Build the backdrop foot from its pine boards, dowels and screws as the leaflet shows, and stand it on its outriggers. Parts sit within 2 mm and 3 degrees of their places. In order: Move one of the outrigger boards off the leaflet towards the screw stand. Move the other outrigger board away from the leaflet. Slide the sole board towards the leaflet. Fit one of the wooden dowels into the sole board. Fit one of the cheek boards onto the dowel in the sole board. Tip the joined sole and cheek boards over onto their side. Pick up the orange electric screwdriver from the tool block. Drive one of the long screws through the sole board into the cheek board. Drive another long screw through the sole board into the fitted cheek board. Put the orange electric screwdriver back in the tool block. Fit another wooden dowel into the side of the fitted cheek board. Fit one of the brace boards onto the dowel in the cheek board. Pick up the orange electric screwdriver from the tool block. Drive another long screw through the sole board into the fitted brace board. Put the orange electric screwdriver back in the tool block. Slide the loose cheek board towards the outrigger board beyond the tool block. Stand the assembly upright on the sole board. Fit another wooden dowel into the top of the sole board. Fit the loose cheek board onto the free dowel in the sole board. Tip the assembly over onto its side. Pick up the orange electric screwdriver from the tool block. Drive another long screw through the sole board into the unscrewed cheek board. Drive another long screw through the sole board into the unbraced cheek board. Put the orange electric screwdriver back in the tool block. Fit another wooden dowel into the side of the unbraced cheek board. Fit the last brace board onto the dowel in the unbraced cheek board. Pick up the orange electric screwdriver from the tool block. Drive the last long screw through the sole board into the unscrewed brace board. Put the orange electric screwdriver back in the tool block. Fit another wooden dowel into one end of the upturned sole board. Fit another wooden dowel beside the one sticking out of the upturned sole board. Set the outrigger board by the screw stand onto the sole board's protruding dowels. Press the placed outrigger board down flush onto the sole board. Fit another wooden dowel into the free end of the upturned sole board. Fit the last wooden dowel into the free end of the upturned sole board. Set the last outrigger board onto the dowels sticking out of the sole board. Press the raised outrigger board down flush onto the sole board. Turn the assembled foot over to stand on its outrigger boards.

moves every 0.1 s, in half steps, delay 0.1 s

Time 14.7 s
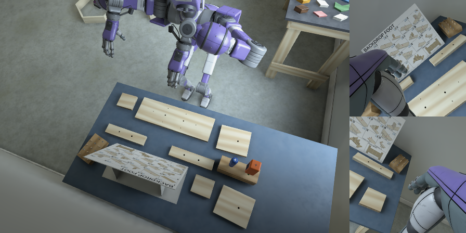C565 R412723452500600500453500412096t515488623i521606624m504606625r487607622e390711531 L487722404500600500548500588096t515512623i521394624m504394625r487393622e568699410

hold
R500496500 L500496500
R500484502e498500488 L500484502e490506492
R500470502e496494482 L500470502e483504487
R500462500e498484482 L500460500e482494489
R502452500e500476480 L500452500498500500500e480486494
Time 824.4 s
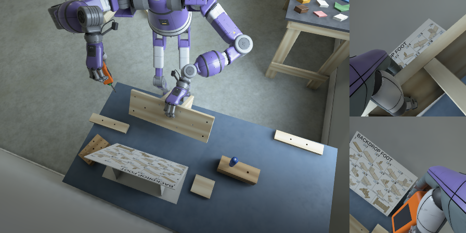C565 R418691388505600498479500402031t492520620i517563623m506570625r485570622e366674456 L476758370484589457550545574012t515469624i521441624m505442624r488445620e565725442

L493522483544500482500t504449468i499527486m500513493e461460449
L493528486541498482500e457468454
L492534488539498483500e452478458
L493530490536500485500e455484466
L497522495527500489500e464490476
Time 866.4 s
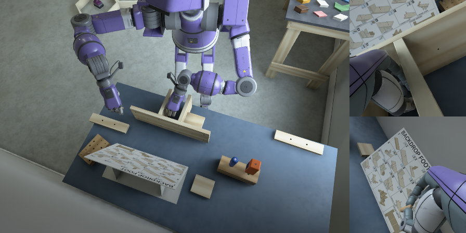C565 R425724365499600500528500404000t518537606i519555607m506545563r490544555e384689453 L474783390481598508538500593014t515468624i521439625m504439625r487438622e567738394

hold
R500500500
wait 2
R502502499
R506502498499498498500
R512506499501498497500
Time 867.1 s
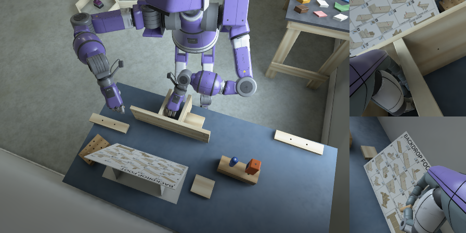C565 R426724365500600500530500405000t518537606i519555607m506545563r490544555e384688453 L474783390481598508538500593014t515468624i521439625m504439625r487438622e567738393

R518508497501496497500
R525510497502494496500
R530514498503494493500e503514486 Le499500498
R538518498502494492500e505520482
R545520498503492491500e505520479
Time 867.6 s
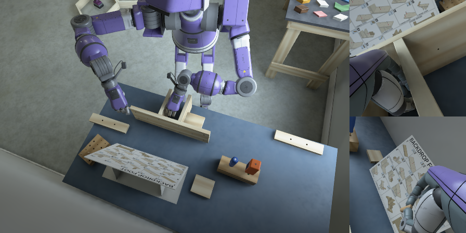C565 R433727364504600502535500406000t518537606i519555607m506545563r490544555e385690449 L474783390481598508537500593014t515468624i521439625m504439625r487438622e567738393

R550520499503492491500e507520475
R557524502505490489500e508530473
R562526506505490487500e511532470
R569528508507490485500e513536469
R573526510507490483500e514542471
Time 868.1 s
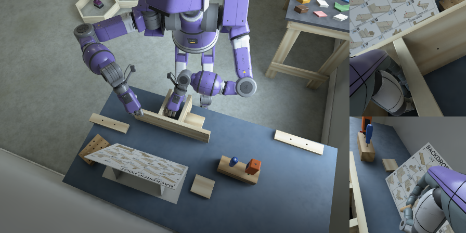C565 R449733365514599507543500409000t518537606i519555607m506545563r490544555e387698442 L474782390481598508538500593014t515468624i521439625m504439625r487438622e567738393

R578528514511492480500e515552473
R581524519511494478500e519560475
R582522524512496475500e525566476
R577518527513500474500e526572485
R570514532516504470500e527576493
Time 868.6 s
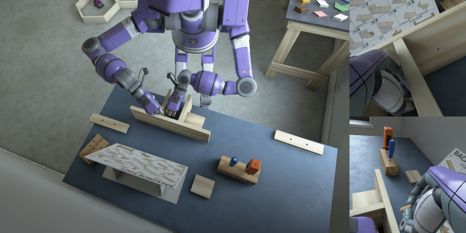C565 R472739371534592518548500412000t518537606i519555607m506545563r490544555e393715435 L474783390481598508538500593014t515468624i521439625m504439625r487438622e567738393

R562508533517510469500t500504499e525578507
R548504530516516467500e522576521
R531500527515522465500e517570539
R513500523513526466500e510560554
R498502518510528469500e504550563
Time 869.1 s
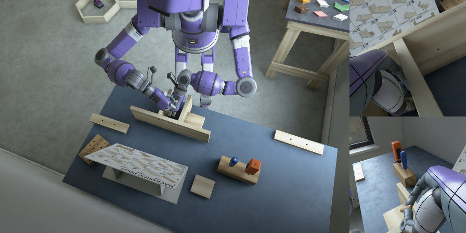C565 R486740379563574523535500406000t517536606i519554607m506545563r490544555e398734442 L474783390481598508538500593014t515468624i521439625m504439625r487438622e567738393

R487506516508530473500e500542570
R477506513506530477500e500534573
R472508512504526478500e501528575
R470512513502524479500e504524575
R469512512500524483500e505520574
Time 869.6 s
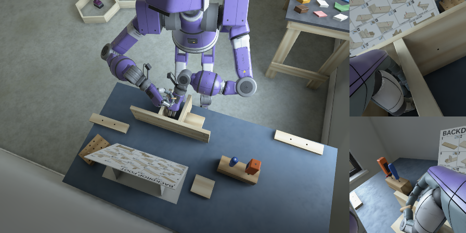C565 R481741382583555507508500400000t517536606i519554607m506545563r490544555e399743463 L474783390481598508538500593014t515468624i521439625m504439625r487438622e567738393

R467512513500524486500e510518571
R467514513500522486500e513516569
R467514513500520486500e518516568
R466514514499520488500e524516566
R464514515498520490500t501505498e527514567
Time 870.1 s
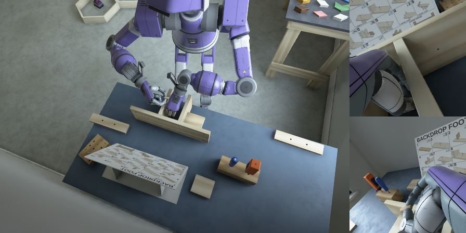C565 R473743385589543490489500401000t517536606i519554607m506545563r490544555e402747478 L474783390481598508538500593014t515468624i521439625m504439625r487438622e567738393

R463516516498520490500e529512567
R464514518498518490500e532510560
R464514518498518490500e534506559
R465516519499516491500e534504557
R468516520497516492500
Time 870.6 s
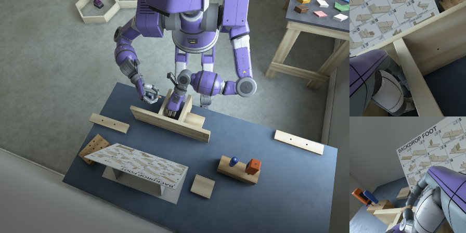C565 R462747389590533471469500405000t517536606i519554607m506545563r490544555e412750499 L474783390481598508538500593014t515468624i521439625m504439625r487438622e567738393

R471512518497514492500
R473510517498512494500
R476510514498510494500e522496531
R481508511498508497500
R487506509499506498500
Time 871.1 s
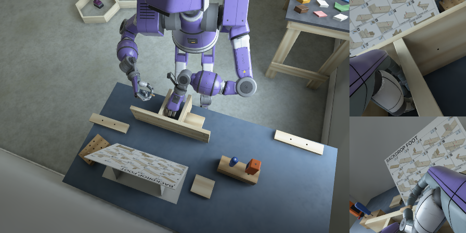C565 R454750393587527460458500409000t517536606i519554607m506545563r490544555e418749509 L474783390481598508538500593014t515468624i521439625m504439625r487438622e567738393

R492504506501504497500
R497500502
R498500501500500500500
hold
hold
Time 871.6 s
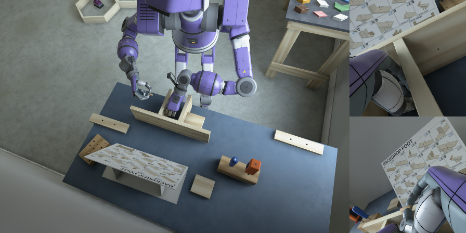C565 R452751394587526457456500410000t517536606i519554607m506545563r490544555e419748511 L474783390481598508538500593014t515468624i521439625m504439625r487438622e567738393

R500502500
R500514500
R502530499
R502554499
R500576500
R498590501
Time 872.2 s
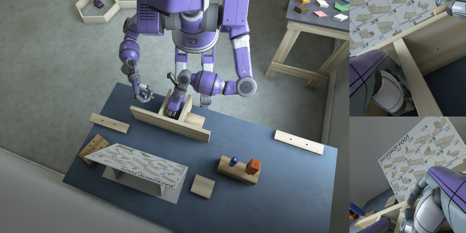C565 R453762394587526457456500410000t517536606i519554607m506545563r490544555e422751511 L474783390481598508538500593014t515468624i521439625m504439625r487438622e567738393

R500592500
R503590498
R508578497
R520554494
R531530488
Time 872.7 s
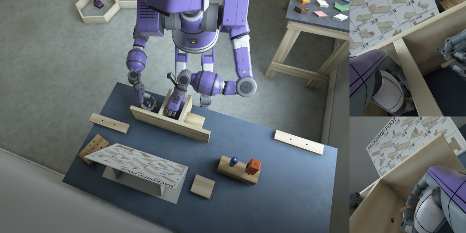C565 R455784393587526457456500410000t517536606i519554607m506545563r490544555e434759508 L474783390481598508538500593014t515468624i521439625m504439625r487438622e567738393

R531514486
R528504488
R520500494
R510500498
R503500498
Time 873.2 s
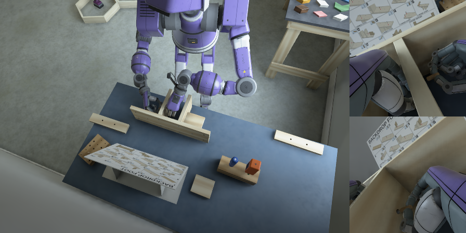C565 R461786391587526457456500410000t517536606i519554607m506545563r490544555e436761506 L474783390481598508538500593014t515468624i521439625m504439625r487438622e567738393

hold
R500500500
Rt502505498
hold
R502500499
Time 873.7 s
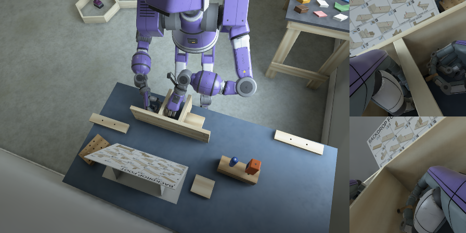C565 R462786391587526457456500410000t518536606i519554607m506545563r490544555e436761506 L474783390481598508538500593014t515468624i521439625m504439625r487438622e567738393

R502500499500498500500
R503500498
R506500498500498500500
R508500497
R508500497 L498500501
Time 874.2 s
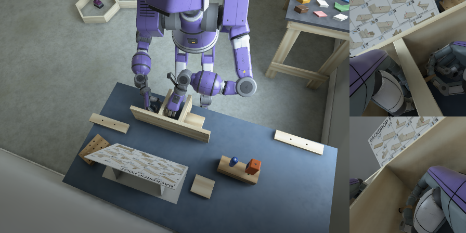C565 R463786390587526459457500410000t518536606i519554607m506545563r490544555e436761505 L474783390481598508538500593014t515468624i521439625m504439625r487438622e567738393

R508500497 L498500504
R508500497 L496500505
hold
R506500498 L498500504
Li501500500
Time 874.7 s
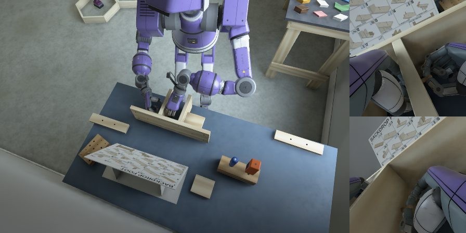C565 R464786390587526459457500410000t518536606i519554607m506545563r490544555e436762504 L473783391481598508537500593014t515468624i520438625m504439625r487438622e566738393

hold
Li501501500
hold
Rt501504499i501496498
R503500501t500501500i500499500 L498500501
Rt500499500i500501500 L500500500i501502500
R500500500t500499500i500501500 L503500501
R498500501t500498500i500502500
R497500502t500497500i499502500 Li500501500
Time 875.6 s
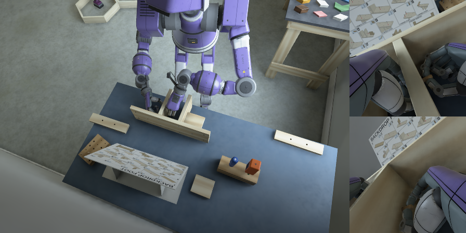C565 R464786390587526459457500410001t518535606i519556607m506545563r490544555e436762504 L474783391481598508537500593014t515468624i522439626m504439625r487438622e567738393

R495500503t500494501i499507500m500499502r500499502 L502500499
R486500505t500494500i499508500m500499505r500498505 Li499500500
R475500510t500497500m500500506r500497506
R464500515m500500506r500498507
R458500517m500500506r500499505 Li500499500
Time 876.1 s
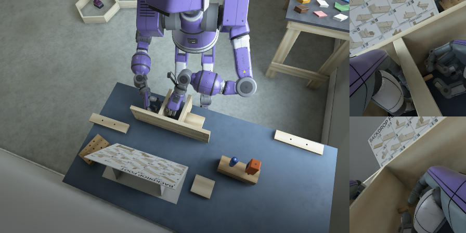C565 R461786391587526459457500410011t518528606i518564607m506544567r490541560e436761505 L474783391481598508538500593013t515468624i521440626m504439625r487438622e567738393

R465500512m500499505r500500504
R478500508m500500502
R491500504m500500502
Rm500500501
hold
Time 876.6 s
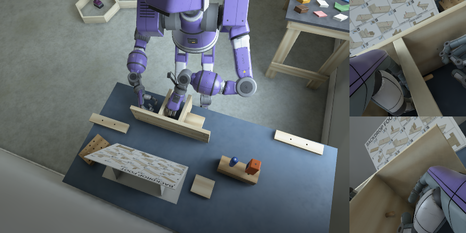C565 R453786394587526459457500410011t518529606i518565607m506544573r490540566e434760507 L474783391481598508538500593014t515468624i521439626m504439625r487438622e567738393

hold
L503500498
L508496497
L512484496
L514468495
L508446497
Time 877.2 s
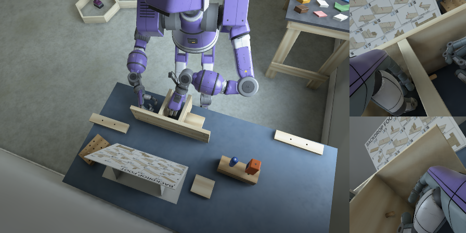C565 R453786394587526459457500410011t518529606i518565607m506544574r490540566e434760507 L476780390481598508537500593014t515468624i521439626m504439625r487438622e569737393

L503430498e495466479
L500424500e491462477
L498430501e488466479
L498448501
L500468500
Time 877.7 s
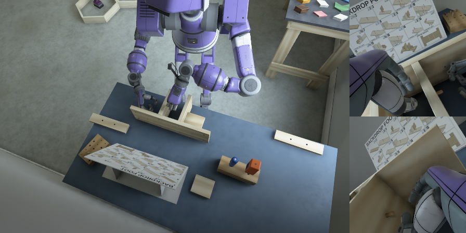C565 R454786394587526459457500410011t518529606i518565607m506544574r490540566e434760507 L477761390481598508537500593014t515468624i521439626m504439625r487438622e567728388

L500484500
hold
hold
hold
L508490494
L517478486499502498500
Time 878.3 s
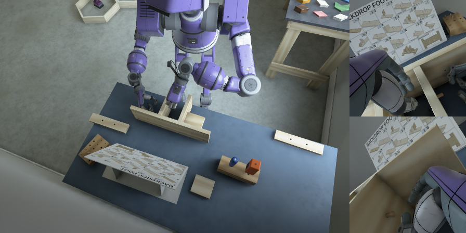C565 R453786394587526459457500410011t518529606i518565607m506544574r490540566e434760507 L477759390481598508538500593014t515468624i521439626m504439625r487438622e568727387

L529462475498504497500
L540446467498504497500
L547438463497504495500e549448493
L552438459498506494500
L555448457498506494500
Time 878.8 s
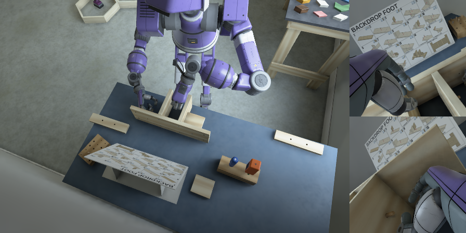C565 R453786394587526459457500410011t518529606i518565607m506544574r490540566e434760507 L486747382484598506540501592014t515468624i521439626m504439625r487438622e576718386

L561460451497506492500
L566478447497506492500
L569492445495506493500
L569500445495506493500
L571504444497508492500
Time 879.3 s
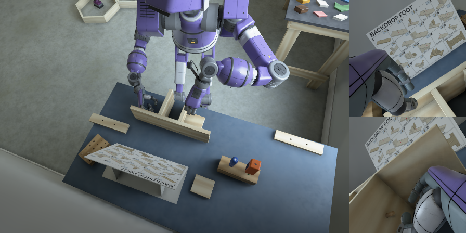C565 R453786394587526459457500410011t518529606i518565607m506544574r490540566e434760507 L505738367491600504546501589014t515468624i521439626m504439625r487438622e596710392

L571510444497508492500e553488534
L571518444495506493500e548490535
L564524448495506493500
L559530455497506492500
L544526465
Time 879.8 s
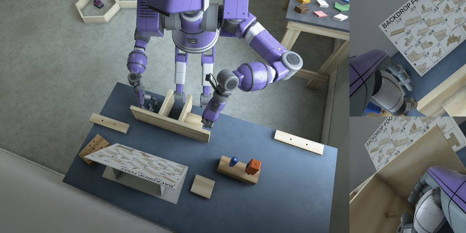C565 R454786394587526459457500410011t518529606i518565607m506544574r490540566e434760507 L522742353497600501552500586014t515468624i521439626m504439625r487438622e606708399

L528516478498502497500
L513508491
L503502498
hold
hold
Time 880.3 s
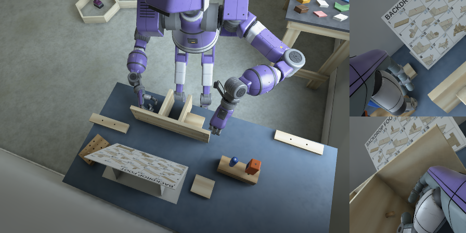C565 R453786394587526459457500410011t518529606i518565607m506544574r490540566e434760507 L529746348500600500554500584014t515468624i521439626m504439625r487438622e609709402

hold
hold
L498500501
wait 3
R491494511
R481486525
R466478543
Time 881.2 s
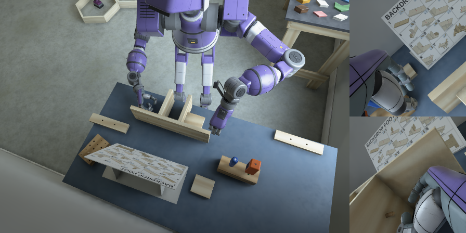C565 R451784397587526459457500410011t518529606i518565607m506544574r490540566e434758510 L529746348500600500554500584014t515468624i521439626m504439625r487438622e609709402

R455470558
R447464568
R446462569
R447462568
R451466563
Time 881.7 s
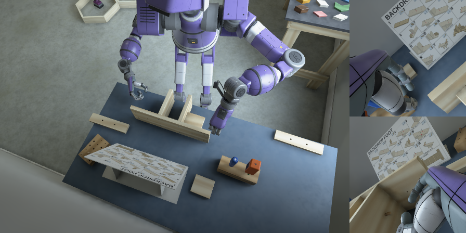C565 R439776413587527458457500410011t518529606i518565607m506544574r490541566e434750520 L529746348500600500554500584014t515468624i521439626m504439625r487438622e609709402

R464476547
R477484530
R489492515
hold
hold
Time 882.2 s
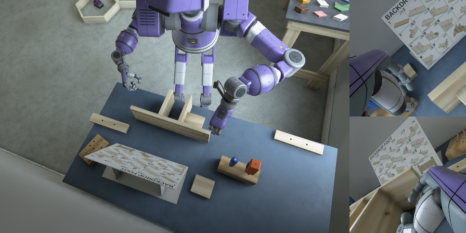C565 R432770422587526459457500410011t518529606i518565607m506544574r490541566e435744527 L529746348500600500553500584014t515468624i521439626m504439625r487438622e609709402

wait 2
B504498500
B514492500
B527484499
B534480499
B530482499
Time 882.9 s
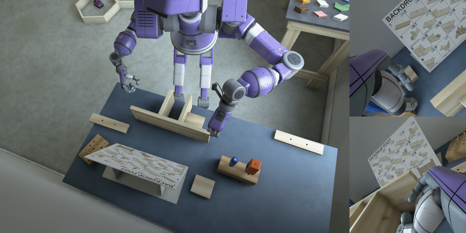C565 R428770417587526458457500410011t518529606i518565607m506544574r490541566e431744522 L525745343500600500554501584014t515468624i521439626m504439625r487438622e605709397

B519488499
hold
hold
hold
L499500498
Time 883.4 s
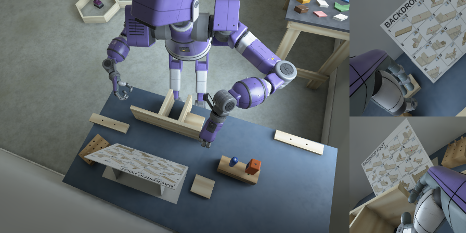C565 R421770409587526458457500410011t518529606i518565607m506544574r490541566e424744514 L518746335500600500554500584014t515468624i521439626m504439625r487438622e598709389

hold
hold
hold
L498508490500498500500t500502500i500498500m500497500r500498500
L494520475t500508500i500492500m500492500r500492500
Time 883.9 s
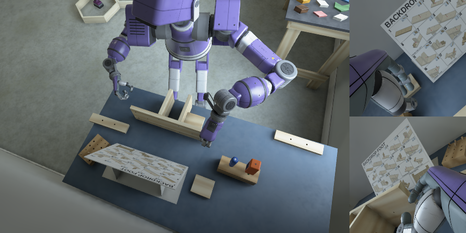C565 R421771409587526458457500410011t518529606i518565607m506544574r490541566e424744514 L518746335500600500554500584014t515468624i521439626m504439625r487438622e598709389

L491536455500496500500t500513500i500487500m500487500r500488500
L487550439500492500500t500517500i500484500m500484500r500484500
L484558428500492500500t500518500i500483500m500482500r500482500
L483558424500492500500t500518500i500483500m500482500r500482500
L483558424497490500500t500518500i500482500m500482500r500482500
